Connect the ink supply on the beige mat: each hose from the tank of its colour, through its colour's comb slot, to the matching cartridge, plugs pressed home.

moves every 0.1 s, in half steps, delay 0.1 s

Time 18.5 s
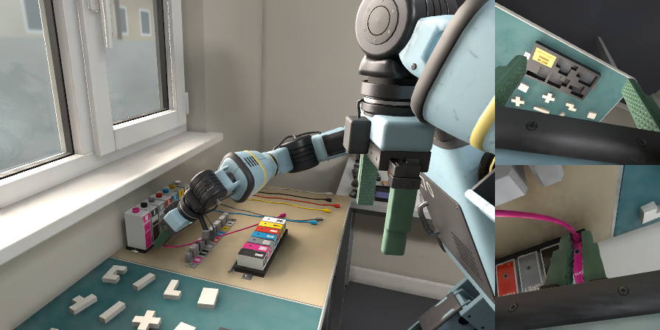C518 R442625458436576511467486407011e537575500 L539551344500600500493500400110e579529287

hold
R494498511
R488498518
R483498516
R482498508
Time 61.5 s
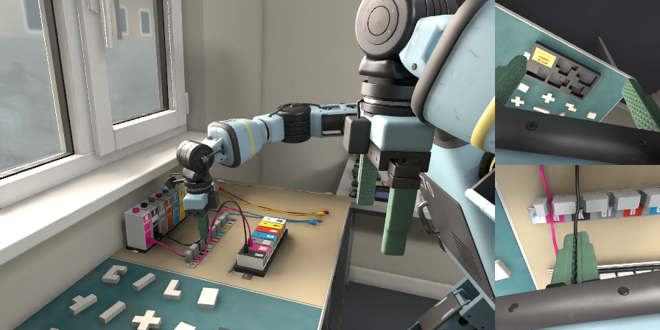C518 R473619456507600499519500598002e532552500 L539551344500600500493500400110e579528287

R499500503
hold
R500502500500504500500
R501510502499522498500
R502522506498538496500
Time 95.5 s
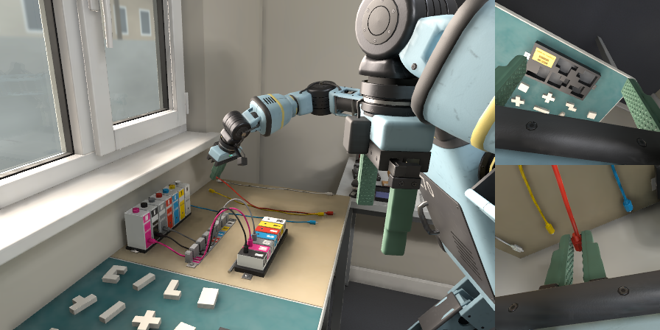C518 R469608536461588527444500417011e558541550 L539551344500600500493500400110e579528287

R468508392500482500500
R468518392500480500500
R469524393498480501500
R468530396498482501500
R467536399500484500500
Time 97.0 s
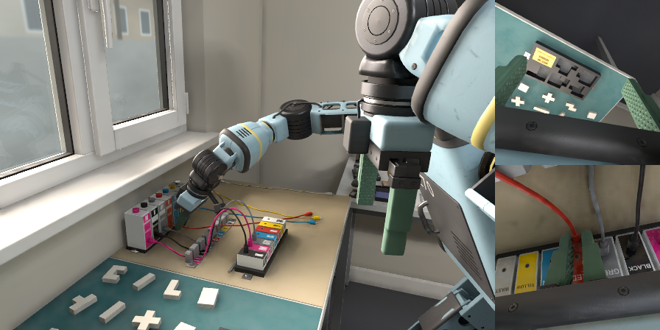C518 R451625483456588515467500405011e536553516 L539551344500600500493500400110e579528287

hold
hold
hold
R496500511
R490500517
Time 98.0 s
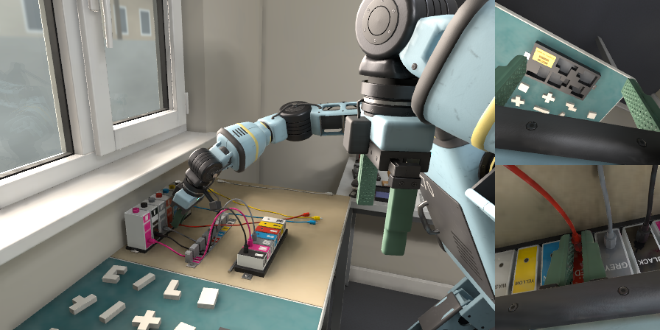C518 R447625487456589515467500406011e536554514 L539551344500600500493500400110e579528287

hold
hold
hold
R490498502
R486498504
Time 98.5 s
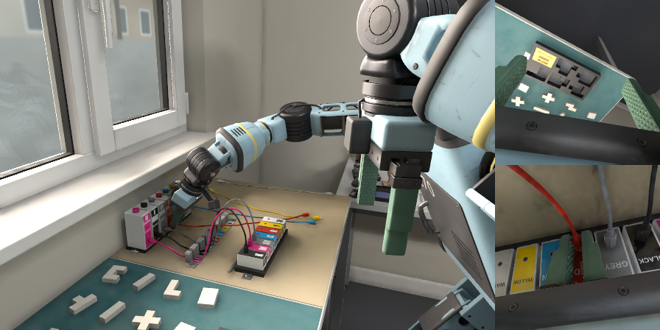C518 R447625487457589515467500406011e535555514 L539551344500600500493500400110e579528287

R481498506
R477498508
hold
R485498505
hold
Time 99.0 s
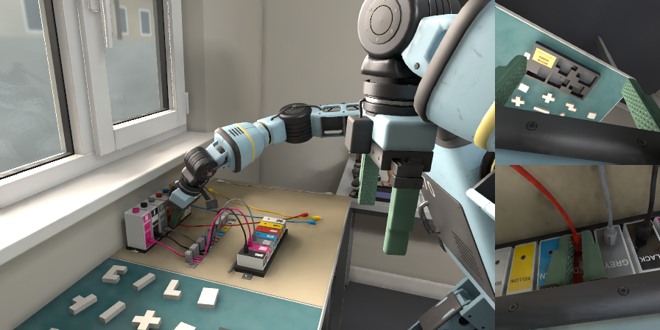C518 R446625487458589515467500406011e535555512 L539551344500600500493500400110e579528287

hold
R488498503
R494498502
R498498501
R502498499502500504511
R502498499501500502500
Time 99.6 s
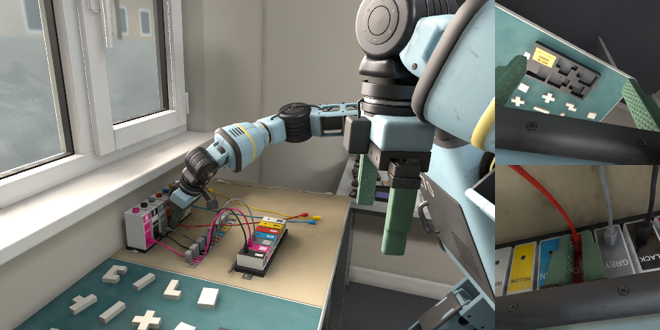C518 R446625487456589515467500406011e535555514 L539551344500600500493500400110e579528287

hold
R502500499
R502496499
R504472498
R511446500500502500500
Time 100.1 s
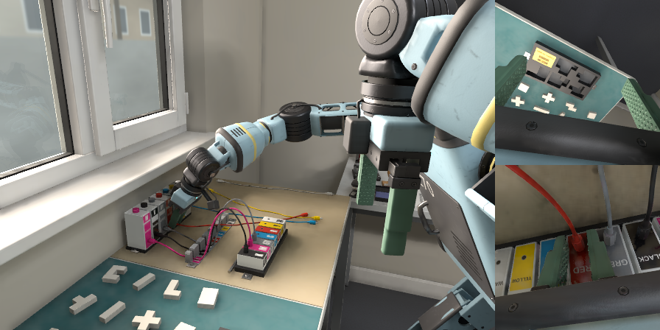C518 R446624487456589515467500406022e536553515 L539551344500600500493500400110e579528287

R533424505500510500500e510442537
R558418512500522500504
R581432522501542502500
R597452528503560501500
R600472529503570501500
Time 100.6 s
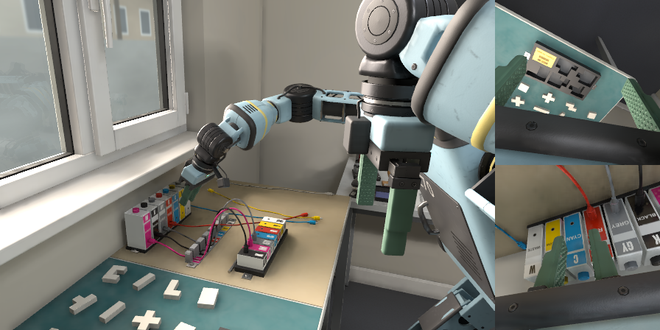C518 R461605490460588525446500416026e540539526 L539551344500600500493500400110e579528287

R599484527503574501500
R595494529503576501500
R591500528503576501500
R586504528502574499500
R585506526502574499500e508502514
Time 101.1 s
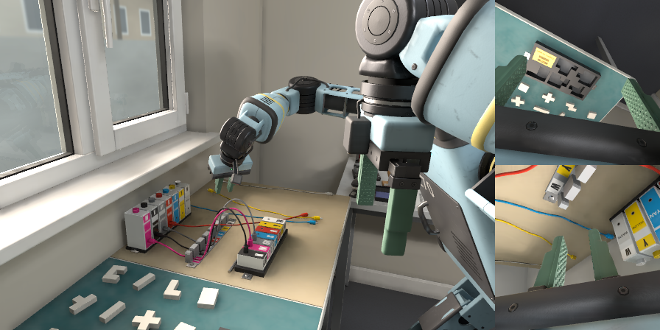C518 R486602497484587546405499469026e543537531 L539551344500600500493500400110e579528287

R585508524504574498500e507494512 Le496502502
R584512527504574498500e511484515
R586516528504574498500e516482521
R588514527502576499500e522488532
R591520528502574499500
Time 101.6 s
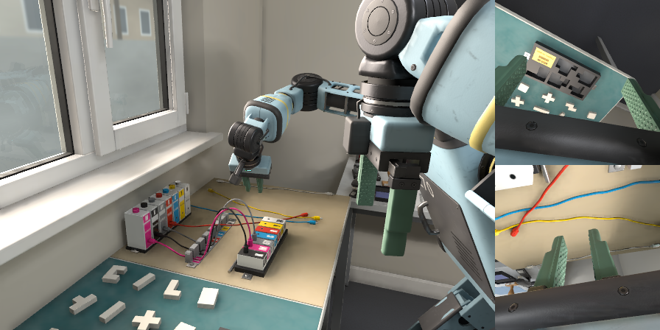C518 R509605504518587547407499536026e547534537 L539551344500600500493500400110e579529287

R594526531502574499500
R597532532501572497500
R601538533501568497500
R596546531501552497500
R581552526500534500500
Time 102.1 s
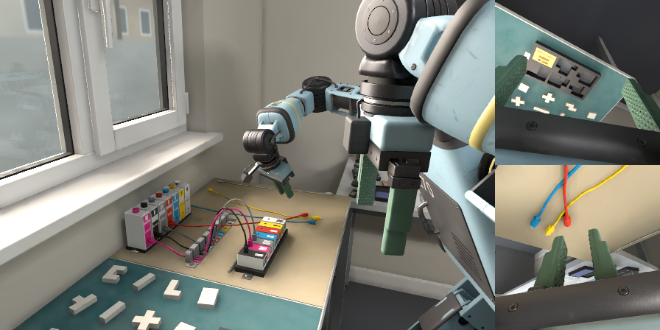C518 R535614513544586527449500586026e562541554 L539551344500600500493500400110e579529287

R553548516500518500500
R527540508
R510524502
hold
hold
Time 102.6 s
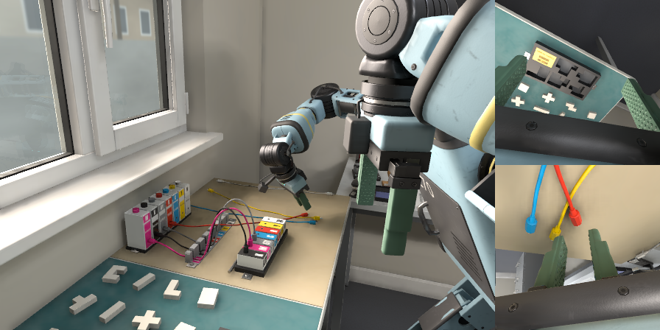C518 R545624516547586521459500591026e566545558 L539551344500600500493500400110e579529287

hold
R496526502500498500493
R496548500
R498540501
R498520501500498500500
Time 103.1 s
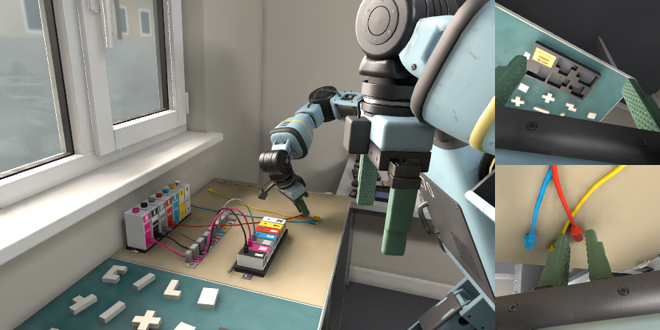C518 R545631516547586522458500591019e564548556 L539551344500600500493500400110e579529287

hold
hold
R500504500500500500481
hold
hold
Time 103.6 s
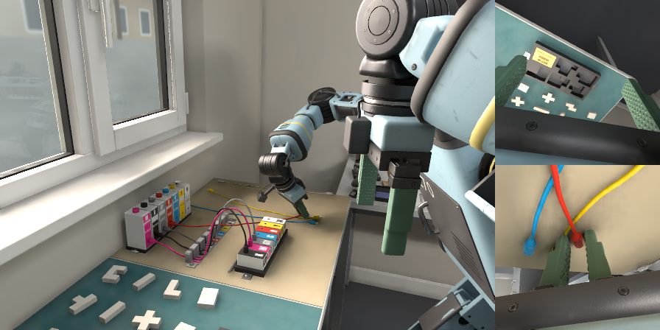C518 R545631516547585522457500590012e564549556 L539551344500600500493500400110e579529287

hold
hold
hold
hold
hold
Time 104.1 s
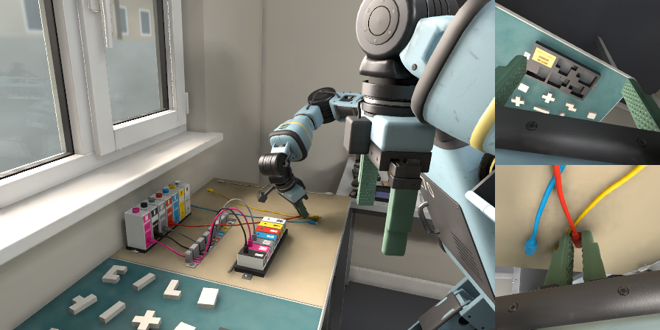C518 R545631516547585522457500590011e564549556 L539551344500600500493500400110e579529287

hold
R489474500
R480442493
R473420472
R472412451e472460475
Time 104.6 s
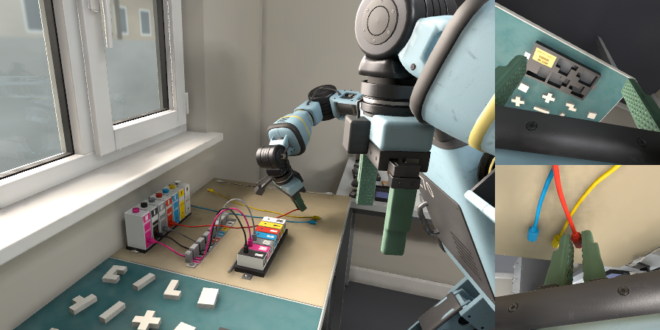C518 R541621513547586522457500590011e563545555 L539551344500600500493500400110e579529287

R470416430e460456463
R471428417500502500500
R476444408498504505500
R477456407494508516500
R481472417486516534500
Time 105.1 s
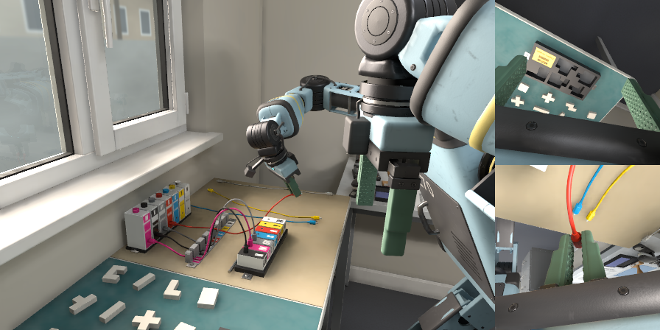C518 R535603493544587520459500591011e553537546 L539551344500600500493500400110e579529287

R485486430480524550500
R486498443480528559500e526482526
R481504451483530562500
R472508460488530562500
R463512470490530563500
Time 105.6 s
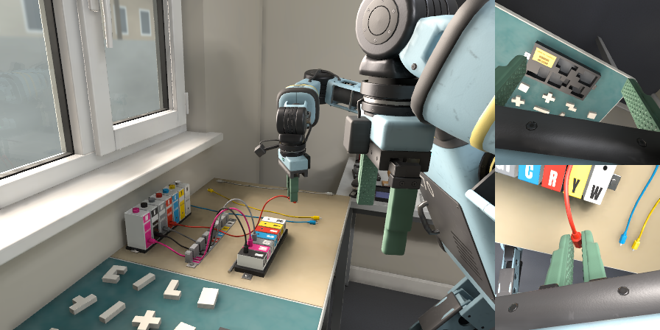C518 R529601475494600501485498599011e556532547 L539551344500600500493500400110e579529287

R457514481493530564500
R455514491497528564500
R451516502502528565500e473528472
R449518507504530564500e463536459
R451524508506528560500e455548447
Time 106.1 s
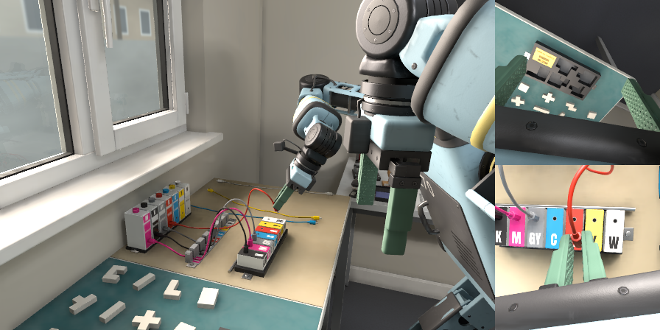C518 R516605474440580509513499599011e551538543 L539551344500600500493500400110e579528287

R459530507510526552500
R476530504508518540500
R492526501507512525500
R501516502504506514500
hold
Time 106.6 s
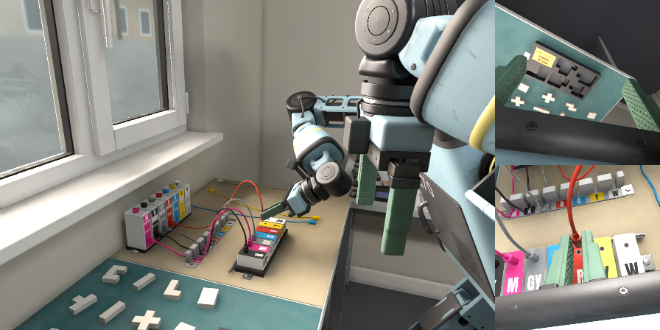C518 R511612474421557523528500596011e543550532 L539551344500600500493500400110e579529287

hold
hold
hold
hold
hold
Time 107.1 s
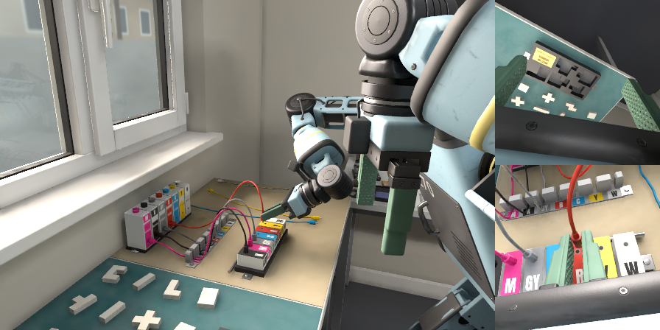C518 R511612474420556523528500596011e543551531 L539551344500600500493500400110e579529287

hold
hold
R497508493
R495516489501500502500
R496520491
R498522496
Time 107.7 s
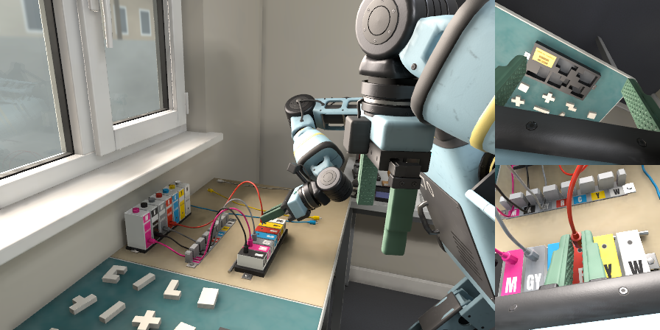C518 R510615473420555524528500596011e542553529 L539551344500600500493500400110e579529287

R502518499
R502514499
R502512499
hold
hold
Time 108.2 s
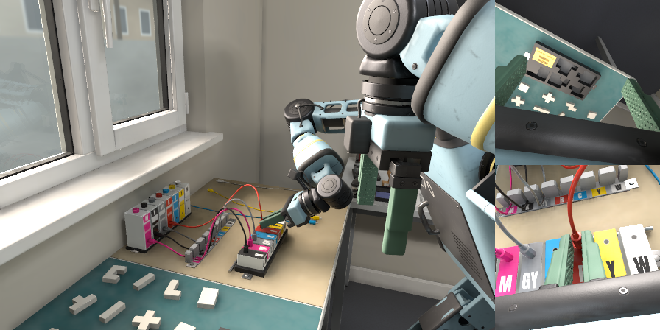C518 R510617473419554524529500596011e541555528 L539551344500600500493500400110e579529287

hold
hold
R502512499
R502514499
R502518499
R502522499e498504496
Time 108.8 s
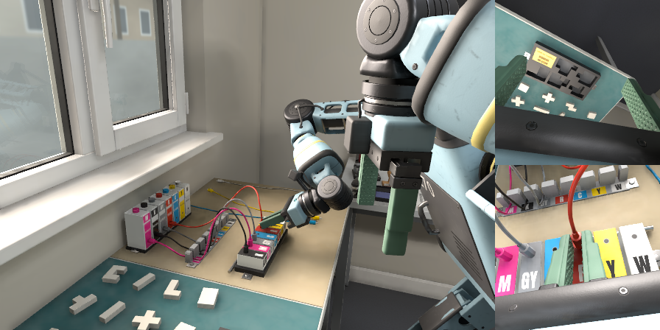C518 R510618473419553524529500596011e541556528 L539551344500600500493500400110e579529287

hold
hold
hold
R502510499
R502506499
R500502500
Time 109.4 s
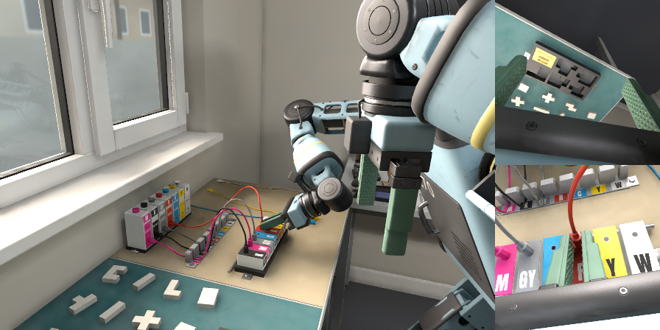C518 R510619473419554524529500596011e541555528 L539551344500600500493500400110e579529287

R500498500498500496510
R500498500499500498509
hold
hold
R504494498
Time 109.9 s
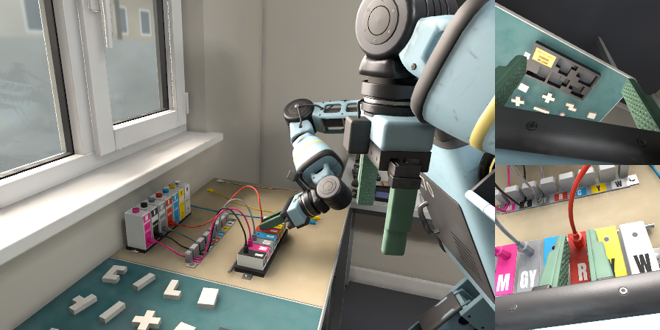C518 R510618473420555524529500596020e541555528 L539551344500600500493500400110e579529287

R513474494
R520452491498500496500e492456492
R507426495496500486500e501416506
R484406498493502473510e519402529
R464404502489504459500
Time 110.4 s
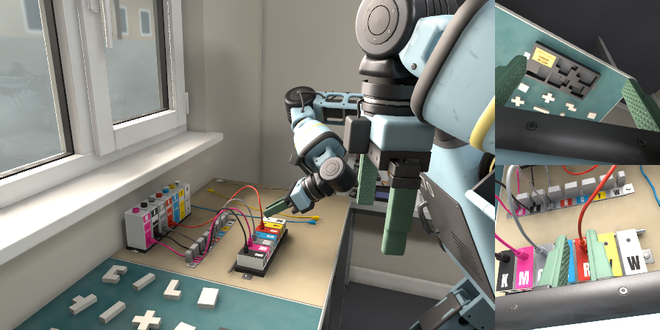C518 R512605471424561523529500596022e541545529 L539551344500600500493500400110e579529287

R451412504487504449500
R438426503483504444500
R429444502483504444500
R424470505482502449500
R424498506485502454500
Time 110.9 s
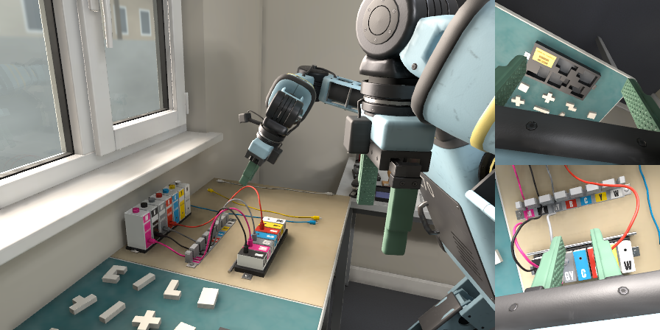C518 R494585472466593512532500595030e547529535 L539551344500600500493500400110e579529287

R427520512486502458500
R428538514487502464500
R432550514490502472500
R446546512495500483500
R464534511
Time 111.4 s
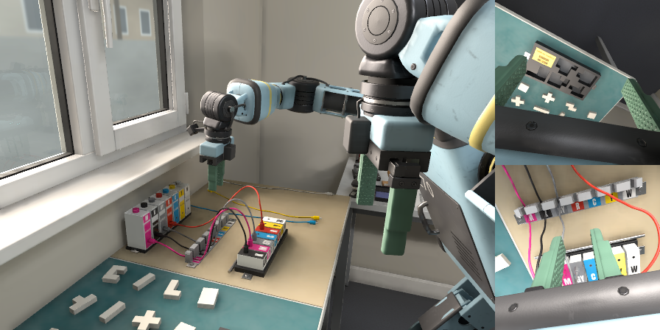C518 R475594476496600502533500594030e539538523 L539551344500600500493500400110e579529287

R483516507
hold
R500500500
hold
R499502503500498500500
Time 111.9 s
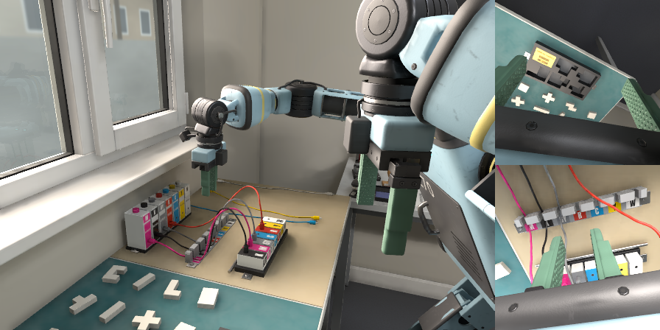C518 R473596477495600502533500594030e538539522 L539551344500600500493500400110e579529287

R503508512499484498500
R509516520499468498500
R513522529499454498500e513506529
R514526533500446496500e515506529
R515526535500442496500
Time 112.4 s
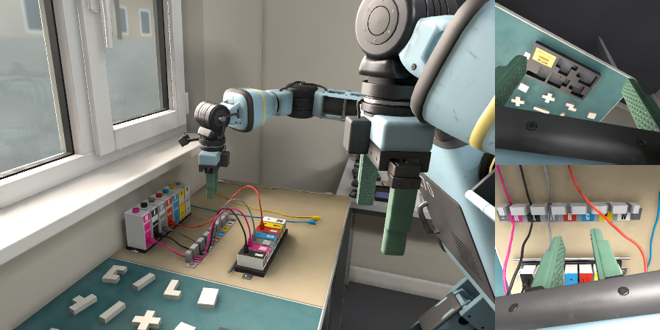C518 R476600483497600501501499600030e540540527 L539551344500600500493500400110e579529287

R515528535500442496500
R515528535498444496500
R514532533498450496500
R511544526500462496500
R506552515501474497500
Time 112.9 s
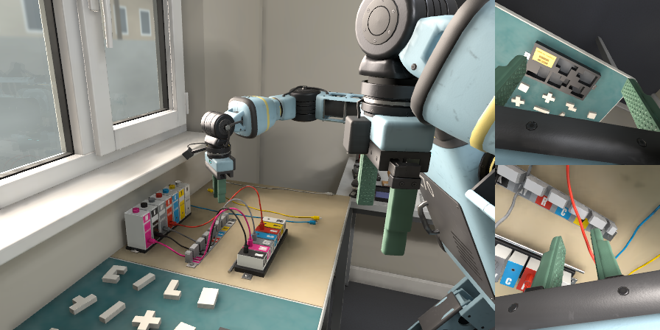C518 R479609491500600500455500589030e544545534 L539551344500600500493500400110e579529287

R503550507500486500500
R501536502500496500470
R500520500
hold
hold
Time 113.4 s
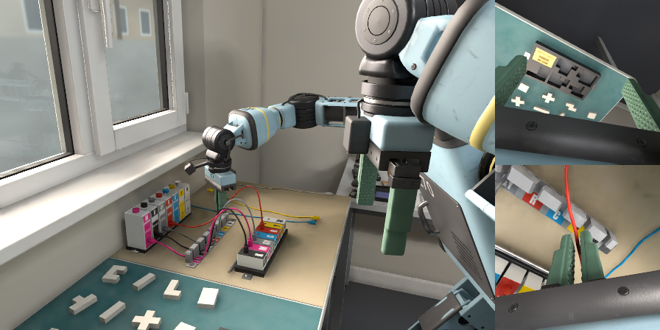C518 R480618492500600500449500586003e544549533 L539551344500600500493500400110e579529287

R500500496499506498500
R498500475501528493500
R496502451503550488500
R495502439505560487500
R494502441505562487500
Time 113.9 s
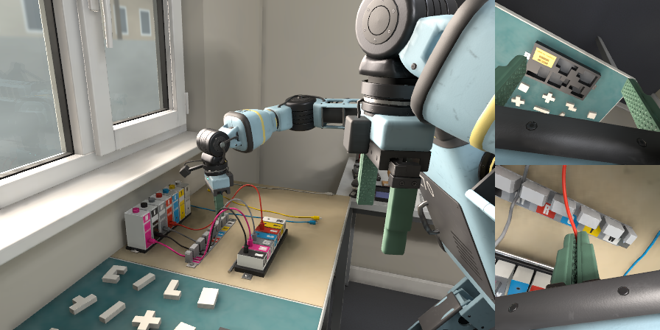C518 R479618483508600500479501598002e539551524 L539551344500600500493500400110e579529287

R495502443503560486500
R495502448503554488500
R495502469503532492500
R500500489501512497500
R500500500
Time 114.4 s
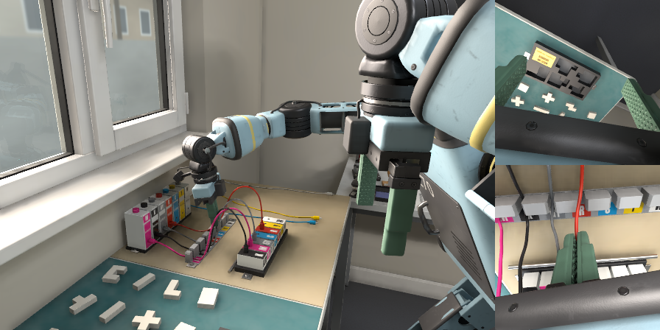C518 R478618473517598498517499599002e535552513 L539551344500600500493500400110e579529287

hold
R501502502500504500500
R502510504498524494500
R502520506496540491500
R502532504499532492500
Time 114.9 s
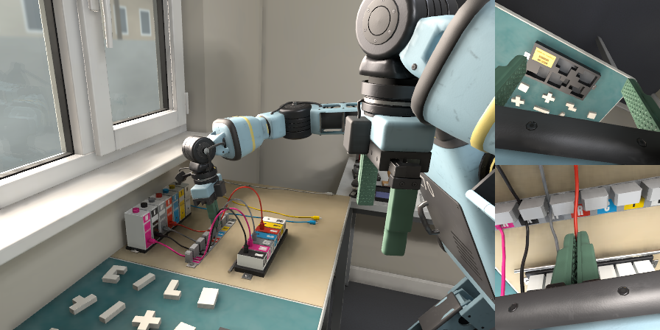C518 R478621474520598493533500594002e535554513 L539551344500600500493500400110e579529287

R501540502501518497500
R504546500500506500500
R508542503
R504526505
hold
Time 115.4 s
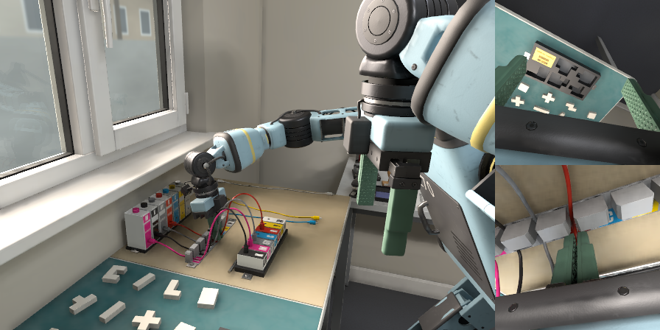C518 R480630474521597491540500592002e536560513 L539551344500600500493500400110e579529287

hold
R500504500500500500517
hold
hold
R498498501
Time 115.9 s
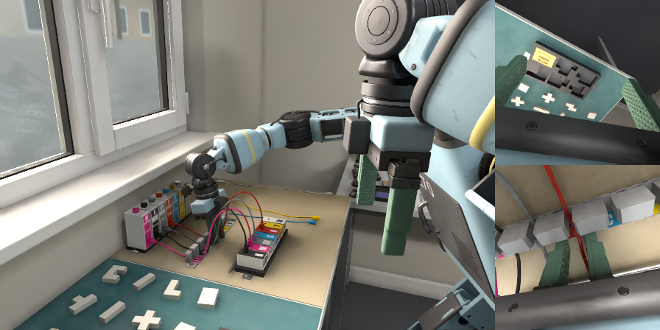C518 R480631474521597491540500592019e536560513 L539551344500600500493500400110e579529287

R500498500500500500510
R496498506
R489496516
R487484516
R488464512
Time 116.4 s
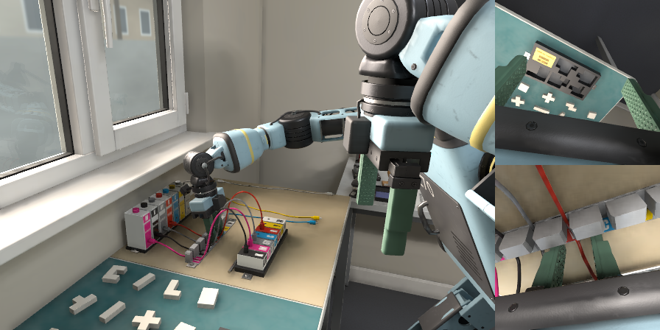C518 R478630477521597491540500592030e536559512 L539551344500600500493500400110e579529287

R473444514507500517500
R451428519518500542500e505434541
R438412533516492547500
R456412539505476522500
R477436543500456500500
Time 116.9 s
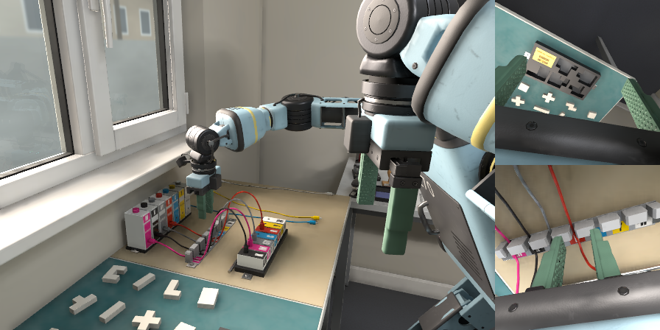C518 R468611483498600501532500595029e537546520 L539551344500600500493500400110e579529287

R489452546498436490496
R500470546498426486500
R501478543500426485500
R503482542503426486500
R502486540503424488500
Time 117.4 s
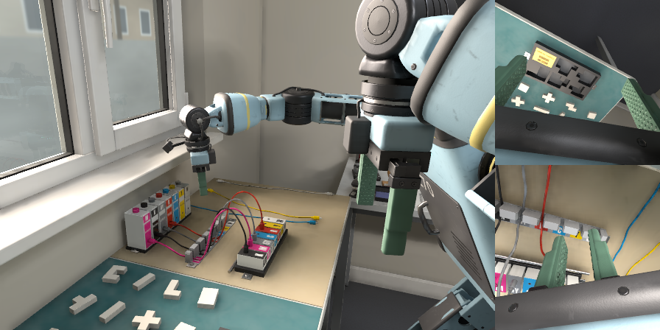C518 R468602495509600503467500594025e536543518 L539551344500600500493500400110e579529287

R502490540505424487500
R502494540508426488500
R502498540510426489500
R500500539511424491500
R497504538512424493500
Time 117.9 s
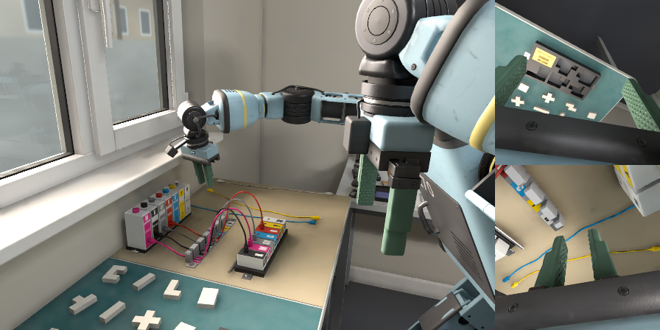C518 R468601505512598518417500556025e536542517 L539551344500600500493500400110e579529287

R495506539513426494500
R494508537512426497500
R492512536513426499500
R489516535513426501500
R486518534512426503500e522494547
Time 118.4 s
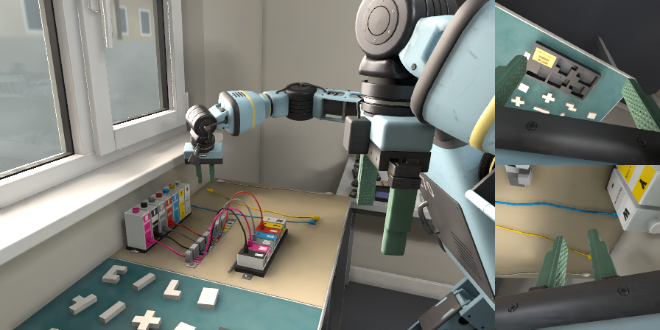C518 R466603517493594535402500481025e540541527 L539551344500600500493500400110e579529287

R484520533512426503500e527492547
R483524531511426506500
R480526528510424509500
R477530527508424509500
R472532525507424510500
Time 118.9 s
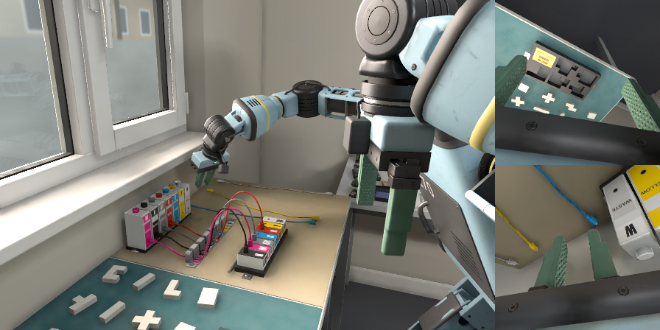C518 R461610525463588529439500421025e549542541 L539551344500600500493500400110e579529287

R469536524505426511500
R464542522503432512500
R459544522500440511500
R460540519499458509500
R468534516500478504500
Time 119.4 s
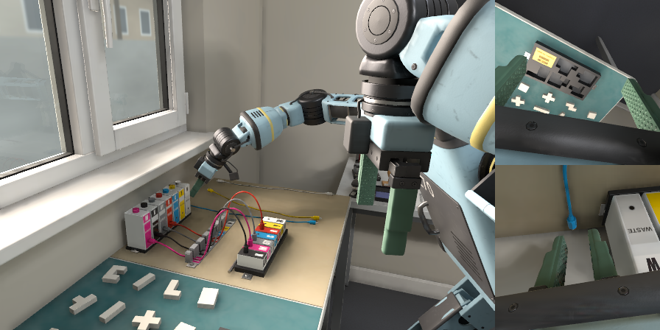C518 R451621531444583505492500400025e553551546 L539551344500600500493500400110e579529287

R477522508499492503500
hold
hold
R501504502
R493526505500502500500
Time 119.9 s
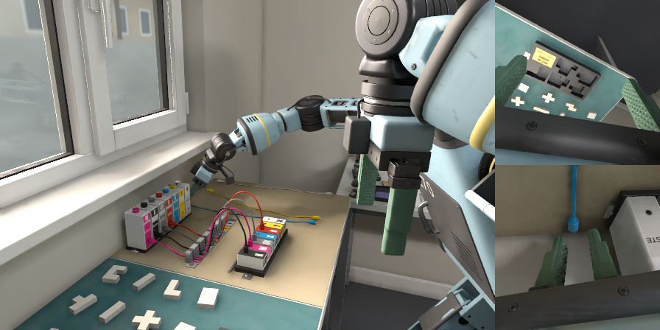C518 R448624533443582503495500400025e552553544 L539551344500600500493500400110e579529287

R489544505
R492536501
R496518502500502500500
hold
hold
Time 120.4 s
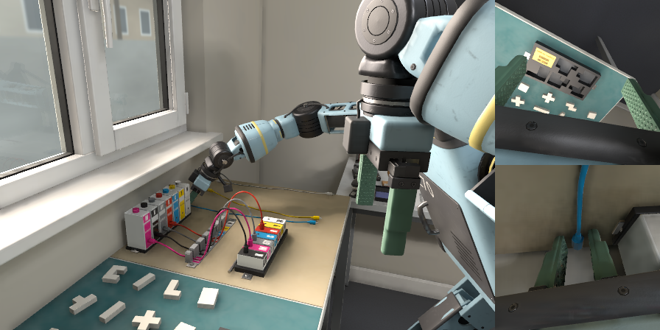C518 R447630533443582504494500400025e550558541 L539551344500600500493500400110e579529287

hold
R500502500500500500474
hold
hold
hold
hold
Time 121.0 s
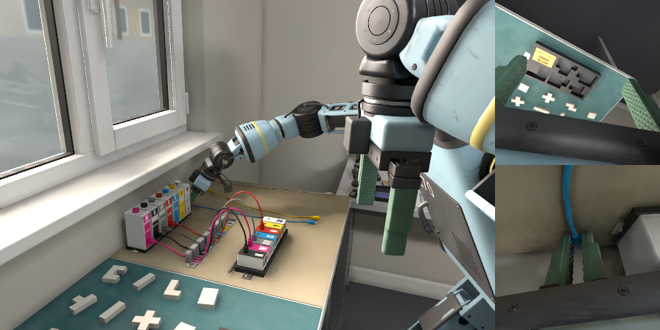C518 R447630533443582504494500400011e550558541 L539551344500600500493500400110e579529287

hold
R517476493
R534450483
R542420475500504500500e531436541
R545408468499508498500
R538398462499510498500
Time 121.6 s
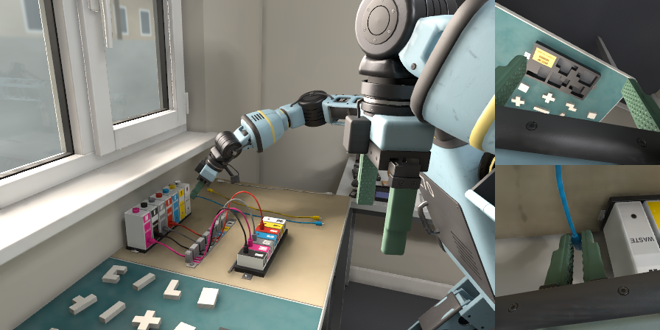C518 R454618529443582505492500400011e554550547 L539551344500600500493500400110e579529287

R531402456501510497500
R526400450502510499500
R523404442500512500500
R517418429499514498500
R512440416499514498500
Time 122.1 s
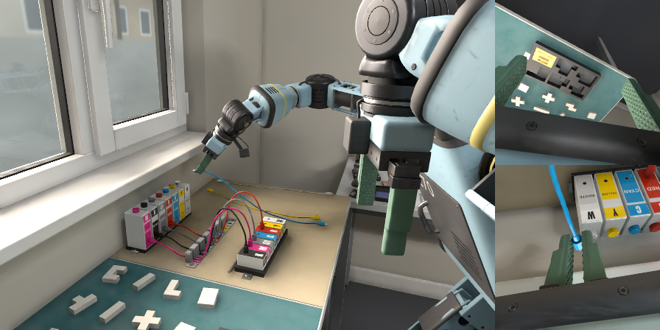C518 R462590513445582511480500402011e557534549 L539551344500600500493500400110e579529287

R501492412501512497500e456482449
R492544416502512499500e450504441
R485582435500512500500e451530443
R481596456500510500500e458544448
R479602472500508500500
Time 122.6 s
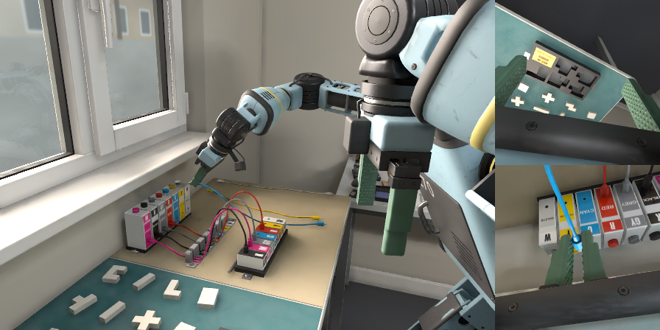C518 R460602494447583517469500405011e545537534 L539551344500600500493500400110e579528287

R479600481500508500500
R478582490
R482564499
R486546502498500501500
R490532502
